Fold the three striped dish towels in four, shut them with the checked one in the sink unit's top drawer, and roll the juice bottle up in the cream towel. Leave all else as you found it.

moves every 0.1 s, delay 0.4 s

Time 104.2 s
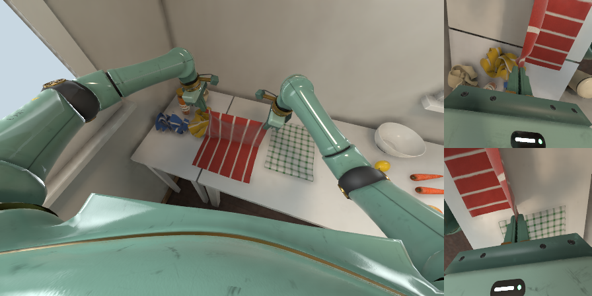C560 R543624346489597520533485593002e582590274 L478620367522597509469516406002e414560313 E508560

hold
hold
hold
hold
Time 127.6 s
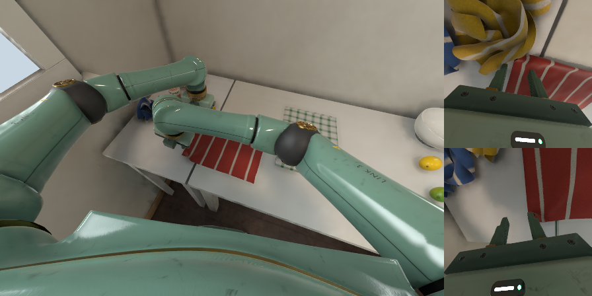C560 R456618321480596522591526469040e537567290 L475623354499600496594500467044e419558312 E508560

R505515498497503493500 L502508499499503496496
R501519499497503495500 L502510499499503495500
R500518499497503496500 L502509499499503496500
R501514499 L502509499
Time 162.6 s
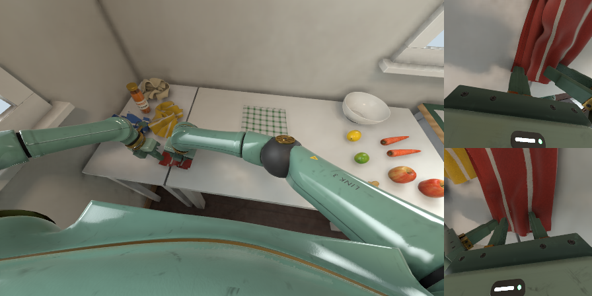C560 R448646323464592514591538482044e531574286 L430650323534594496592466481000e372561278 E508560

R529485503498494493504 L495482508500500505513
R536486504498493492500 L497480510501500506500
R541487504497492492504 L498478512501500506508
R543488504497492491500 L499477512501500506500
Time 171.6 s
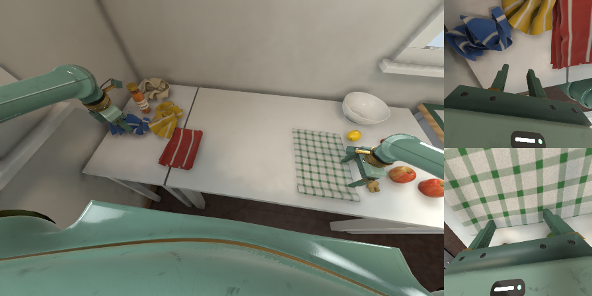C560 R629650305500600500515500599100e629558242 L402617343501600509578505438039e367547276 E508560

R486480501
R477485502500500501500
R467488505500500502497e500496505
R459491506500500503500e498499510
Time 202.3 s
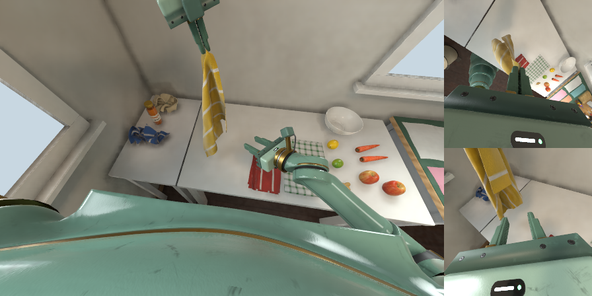C560 R522613321447547571581501559040e601599231 L487551352523596514590474534003e411501309 E508560

hold
hold
hold
hold
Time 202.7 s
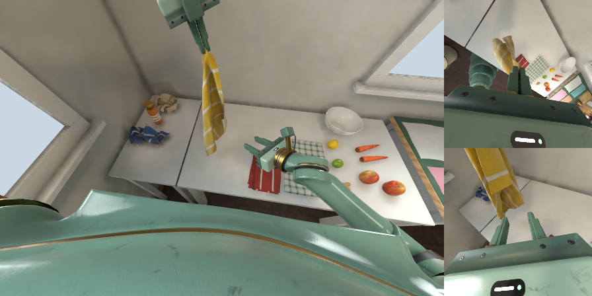C560 R522613321447547571581501559040e601599231 L487551352523596514590474534003e411501309 E508560

hold
hold
hold
hold
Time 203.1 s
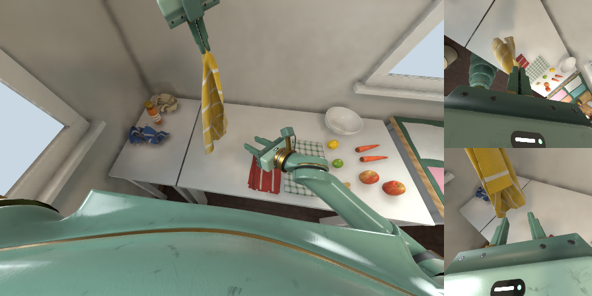C560 R522613321447547571581501559040e601599231 L487551352523596514590474534003e411501309 E508560

hold
hold
hold
hold
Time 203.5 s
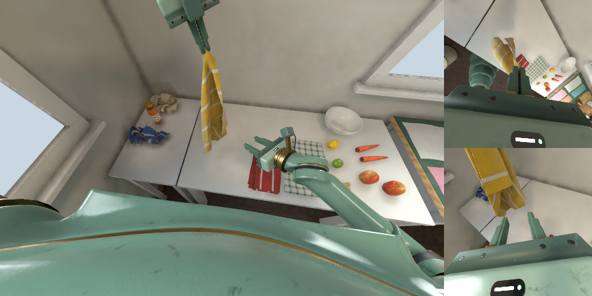C560 R522613321447547571581501559040e601599231 L487551352523596514590474534003e411501309 E508560

hold
hold
hold
hold
hold
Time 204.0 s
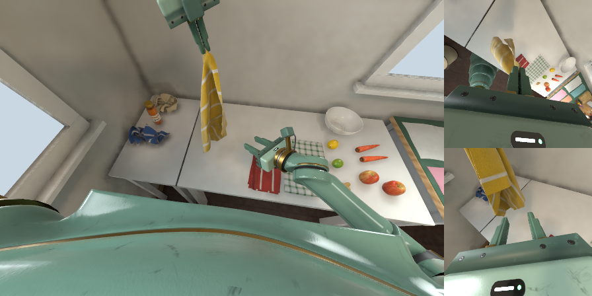C560 R522613321447547571581501559040e601599231 L487551352523596514590474534003e411501309 E508560

hold
hold
hold
hold
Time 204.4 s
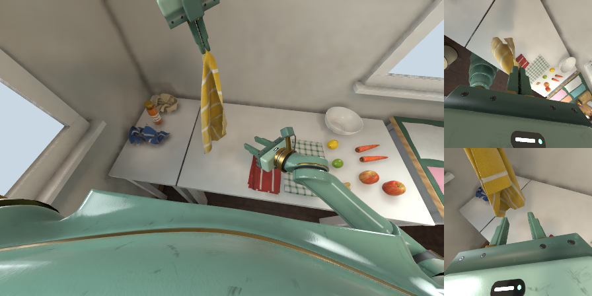C560 R522613321447547571581501559040e601599231 L487551352523596514590474534003e411501309 E508560

hold
hold
hold
hold
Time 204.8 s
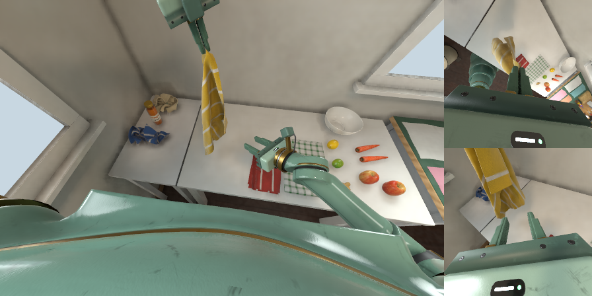C560 R522613321447547571581501559040e601599231 L487551352523596514590474534003e411501309 E508560

hold
hold
hold
hold
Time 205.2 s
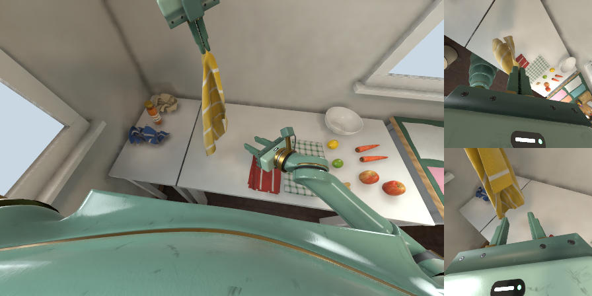C560 R522613321447547571581501559040e601599231 L487551352523596514590474534003e411501309 E508560

hold
hold
hold
hold
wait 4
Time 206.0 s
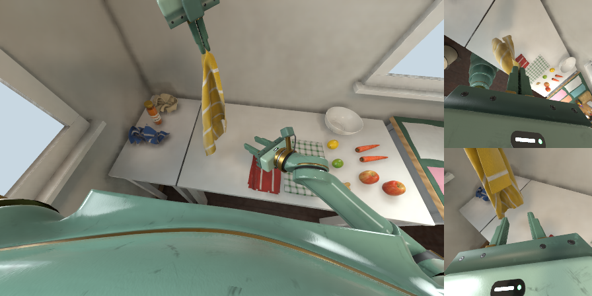C560 R522613321447547571581501559040e601599231 L487551352523596514590474534003e411501309 E508560

hold
hold
hold
hold
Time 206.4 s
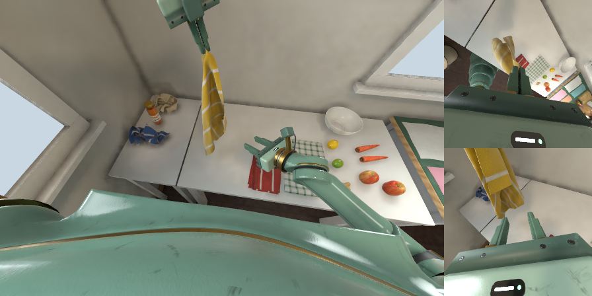C560 R522613321447547571581501559040e601599231 L487551352523596514590474534003e411501309 E508560

hold
hold
hold
hold
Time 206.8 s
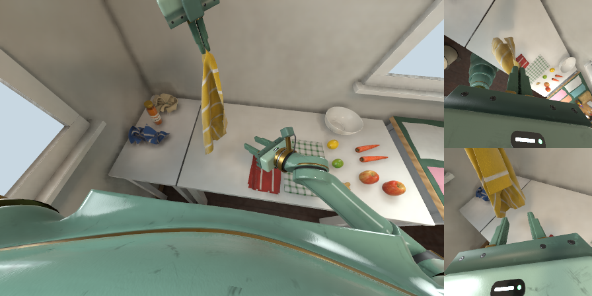C560 R522613321447547571581501559040e601599231 L487551352523596514590474534003e411501309 E508560

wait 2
R498499500500500500503
R486493501500502500500
R474486502500504500500
R467483503500506499500
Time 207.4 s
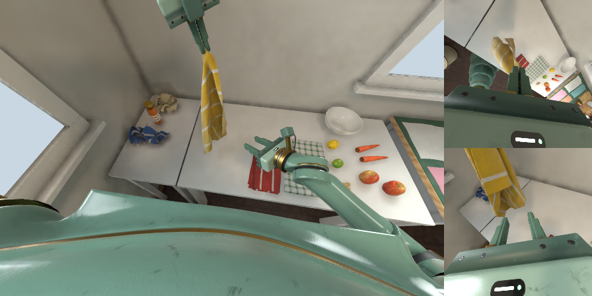C560 R522613321447547571581501559040e601599231 L487551352523596514590474534003e411501309 E508560

R467483503500506499503
R470486503500505500500
R475489504500505500500
R480494507
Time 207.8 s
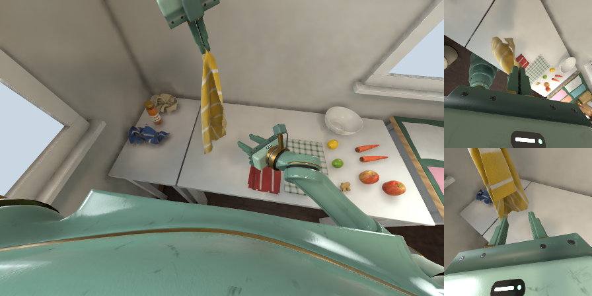C560 R515609322450547573583501556043e594603233 L487551352523596514590474534003e411501309 E508560

R485499509
R490505510
R493507512
R494508512
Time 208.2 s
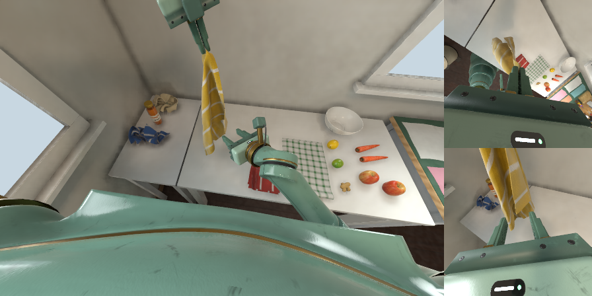C560 R503604324456547576587501549046e576610237 L487551352523596514590474534003e411501309 E508560

R494507511
R497504507
hold
hold
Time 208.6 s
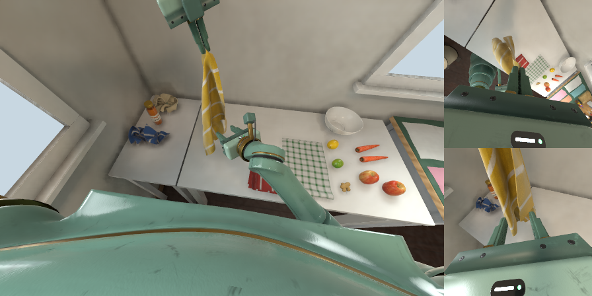C560 R499606329456547576587501549046e570611241 L487551352523596514590474534003e411501309 E508560

hold
hold
hold
hold
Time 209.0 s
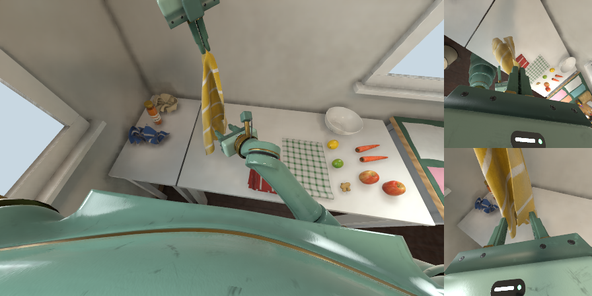C560 R498608332456547576587500549046e569610243 L487551352523596514590474534003e411501309 E508560

hold
hold
hold
hold
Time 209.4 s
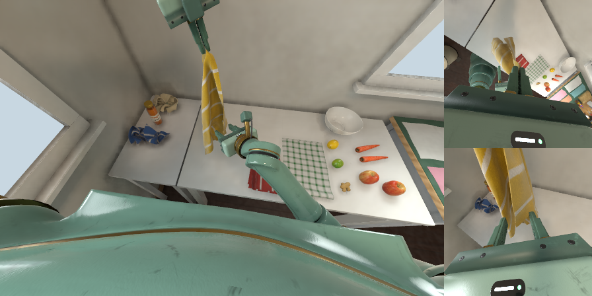C560 R498607332456547576587501549046e569610243 L487551352523596514590474534003e411501309 E508560

hold
hold
R499501501501501500487
R498502501501501500474
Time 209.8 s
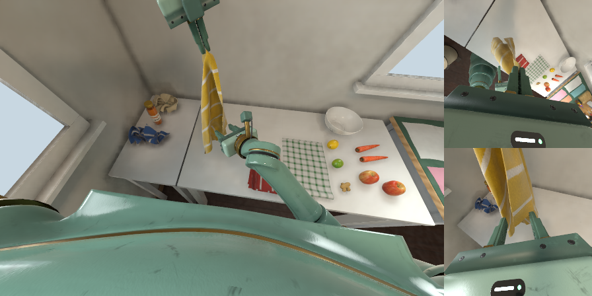C560 R498607332456547576587501549046e569610243 L487551352523596514590474534003e411501309 E508560

R497503501500500500500
R498503501
R499501500
hold
R500500499500500500490
R500500500500500500490
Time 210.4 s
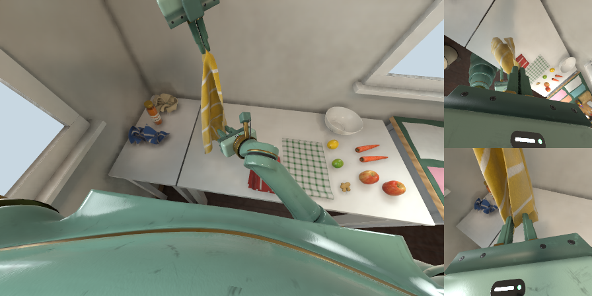C560 R498608332457547577587500549020e569611243 L487551352523596514590474534003e411501309 E508560

R500500500500500500490
hold
hold
hold
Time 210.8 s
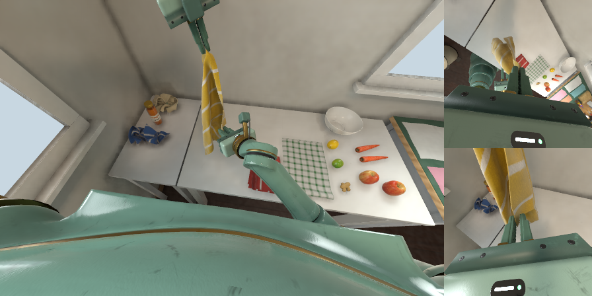C560 R497609332457547577587500549010e568611243 L487551352523596514590474534003e411501309 E508560

hold
hold
hold
hold
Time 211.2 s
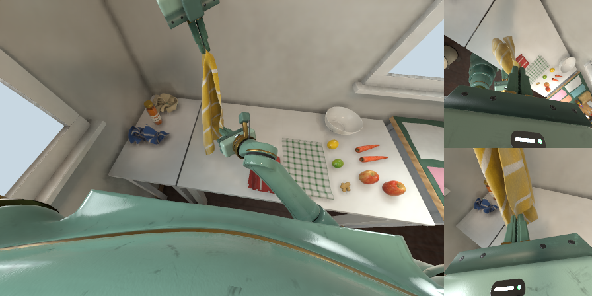C560 R497609332457547577587500549002e568611243 L487551352523596514590474534003e411501309 E508560

hold
hold
hold
hold
hold
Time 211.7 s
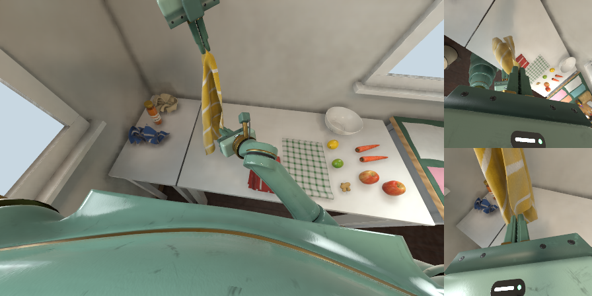C560 R497609332457547577587500549002e568611243 L487551352523596514590474534003e411501309 E508560

hold
hold
hold
R506492498498495495500 L496503496499497500500
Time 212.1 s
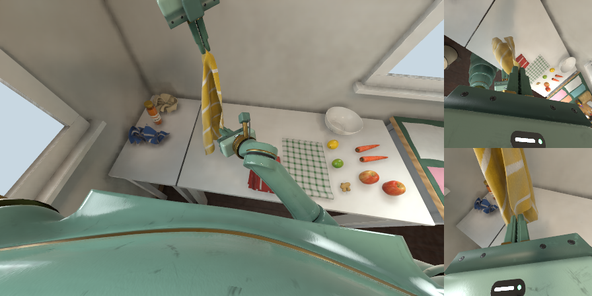C560 R497609332457547577587500549002e568611243 L487551352523596514590474534003e411501309 E508560

R512484496495491490500 L492507491498495499500
R515480496494489488500 L490509489497494499500
R515480496494488487500 L489509489497494499500
R515481496494488487500 L490508489498494499500
R515480496494489487500 L490508489498493500500
R515480496494489487500 L490508489498493500500
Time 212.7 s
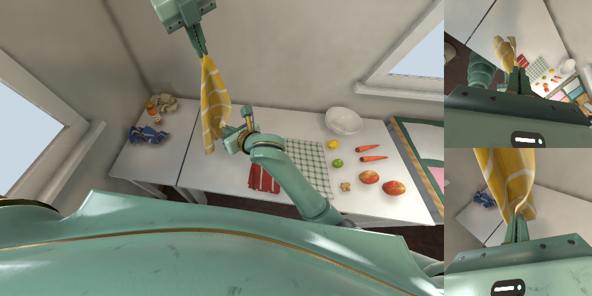C560 R500605331455554571583495556002e571609247 L484553350523596514588474539003e409502308 E508560

R516480496494488487500 L490508489498494499500
R516480495494488487500 L490509489498494499500
R516480495494489488500 L490509490498494499500
R517479496494489488500 L490508489498494499500
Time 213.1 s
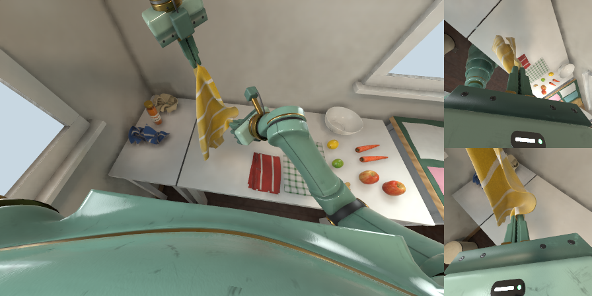C560 R506597329456568559570486570002e576603259 L480557345522597513584474548003e404502306 E508560

R518479496494488487500 L490508489497494500500
R517479496494488487500 L490509489497494500500
R517480496494489487500 L491509489498494499500
R517479495494488487500 L490508489498494499500
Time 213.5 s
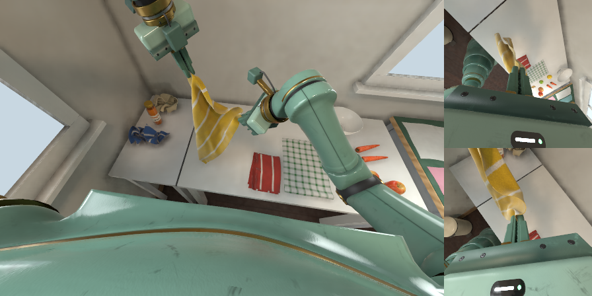C560 R513589327460580545555481582002e582593272 L476561341523597513579474556003e399503304 E508560

R517479495494488488500 L490508489498494500500
R518479496494489488500 L490508489498494500500
R517480496494490489500 L491507490498494499500
R510487497496494493500 L494505494
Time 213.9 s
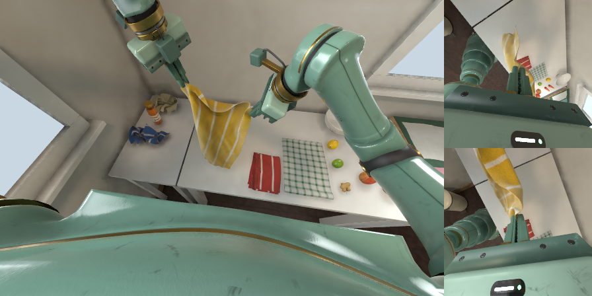C560 R520580325470590532536480591002e590576283 L472565336523597511573475564003e394505301 E508560

R503495499499498497500 L498502497
R501499500
R501499500
hold
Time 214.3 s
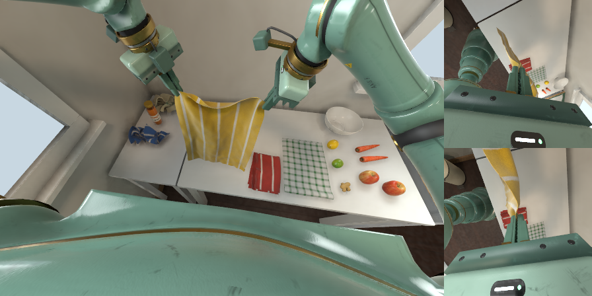C560 R527572324481596520518483597002e595558290 L467568332523597511567477571003e389506299 E508560

hold
hold
hold
hold
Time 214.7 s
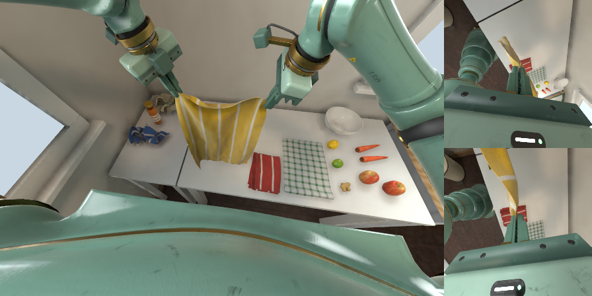C560 R527572324482596520517483597002e596555290 L467569332522597510567477571003e389507298 E508560

hold
hold
hold
hold
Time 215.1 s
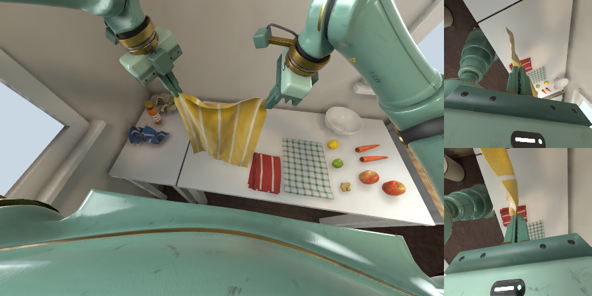C560 R527572324482596520517483597002e596555290 L467569332522597510567477571003e389507298 E508560

hold
hold
hold
hold
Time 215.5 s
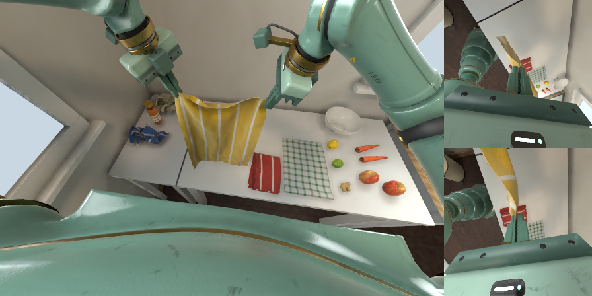C560 R527572324482596520517483597002e596555290 L467569332522597510567477571003e389507298 E508560

hold
hold
hold
hold
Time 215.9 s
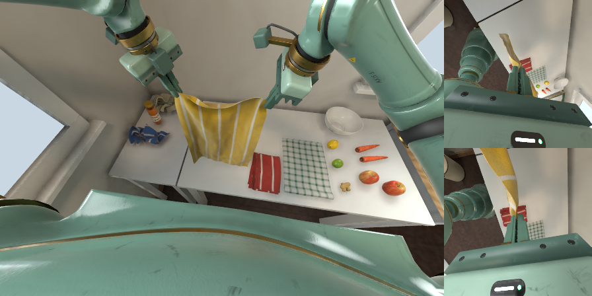C560 R527572324482596520517483597002e596555290 L467569332522597510567477571003e389507298 E508560

hold
hold
hold
hold
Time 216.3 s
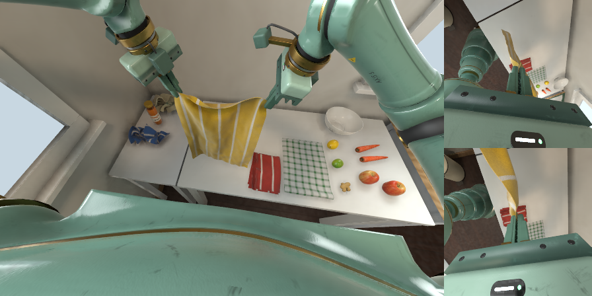C560 R527572324482596520517483597002e596555290 L467569332522597510567477571003e389507298 E508560

hold
hold
hold
hold
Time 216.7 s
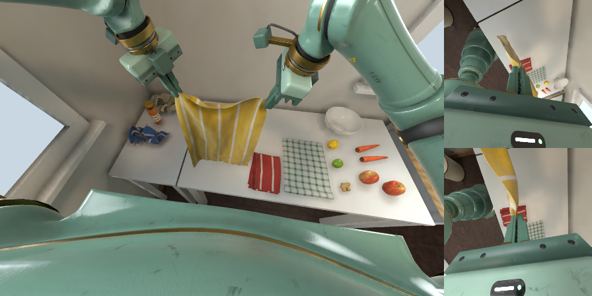C560 R527572324482596520517483597002e596555290 L467569332522597510567477571003e389507298 E508560

hold
hold
hold
hold
